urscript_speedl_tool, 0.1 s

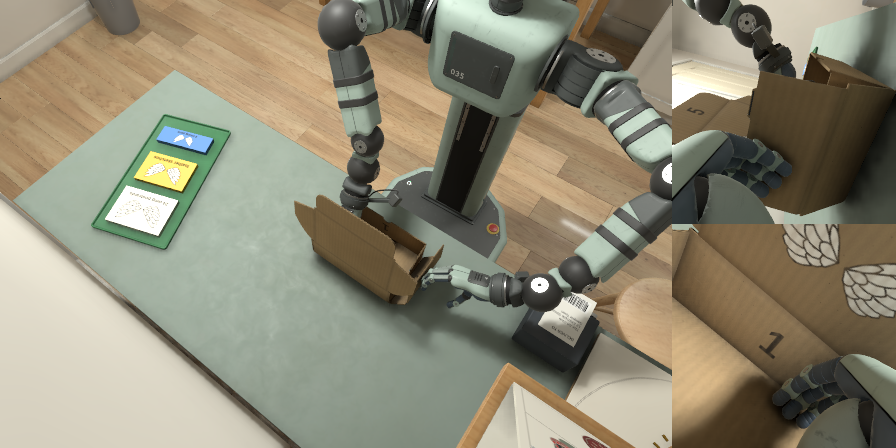R 8 1011 492, 14 98 -16, -64 -4 -77, 47, tips 8 7 104, 18 68 105, 4 67 105, -10 68 102. L 190 949 356, -57 81 -13, 72 42 -56, 57, tips 13 -5 105, 17 -74 106, 3 -74 105, -10 -75 102. Base. Camera 1878, -2 88 48, 100 3 0

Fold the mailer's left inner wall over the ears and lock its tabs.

speedl(in_tool([0.000, 0.000, 0.000, 0.00, 0.00, 0.00]), a=5) # right
rq_move(87) # right
set_thumb([0.014, 0.008, 0.003]) # right
set_index([0.000, 0.000, 0.000]) # right
set_middle([0.000, 0.000, 0.000]) # right
set_ring([0.000, 0.000, 0.000]) # right
speedl(in_tool([0.016, -0.127, 0.036, 0.00, 0.00, 0.00]), a=5) # left
rq_move(73) # left
set_thumb([0.000, 0.000, 0.000]) # left
set_index([0.000, 0.000, 0.000]) # left
set_middle([0.000, 0.000, 0.000]) # left
set_ring([0.000, 0.000, 0.000]) # left
set_base([0.000, 0.000, 0.00])
